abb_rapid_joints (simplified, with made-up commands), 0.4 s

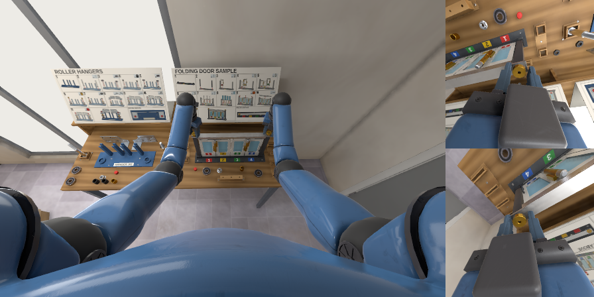R joints 4 36 69 0 -104 -161, 639 -254 257, 1 0 -100, 39 92 0, 35. L joints -6 35 70 0 -106 161, 632 156 259, 0 0 -100, 43 90 0, 35. Torso joints 845. Base. Head 0 58. Camera 100 0 956, 53 0 -85, 0 -100 0
T_ROB_R: MoveAbsJ [3.8,35.8,68.7,-0.2,-104.2,-161.2], v10, fine, tool0;
T_ROB_R: g_MoveTo 35.0;
T_ROB_L: MoveAbsJ [-6.2,35.2,70.2,0.1,-105.6,161.0], v10, fine, tool0;
T_ROB_L: g_MoveTo 35.4;
Set_torso [845.0];
Set_base [0.0,0.0,0.0];
Set_head [0.0,58.0];

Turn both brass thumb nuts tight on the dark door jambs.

T_ROB_R: MoveAbsJ [3.8,35.9,68.7,-0.2,-104.2,-161.1], v10, fine, tool0;
T_ROB_R: g_MoveTo 0.0;
T_ROB_L: MoveAbsJ [-6.2,35.1,70.3,0.1,-105.6,160.9], v10, fine, tool0;
T_ROB_L: g_MoveTo 0.4;
Set_base [0.1,0.2,0.0];
